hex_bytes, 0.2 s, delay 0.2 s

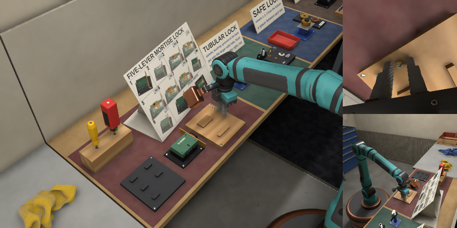R 177 980 1004, 0 100 -1, 48 -1 -87, 22. Base. Camera 1014, -2 70 71, 100 3 0

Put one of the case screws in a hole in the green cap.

800800800800800800EF9800800800
